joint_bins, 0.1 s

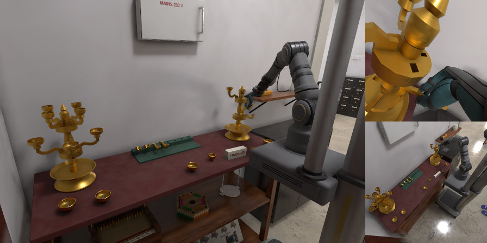R joints 18 27 -15 99 53 33 -59, 532 -191 188, 2 15 -99, 99 -15 0, 4, tips 13 29 105, 21 44 106, 5 46 105. Torso joints 560. Base. Camera -350 845 523, 80 -51 -32, -53 -85 1

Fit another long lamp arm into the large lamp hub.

129 128 129 129 131 126 125 0 128 128 128 128 128 128 128 128 128 128 128 128 128
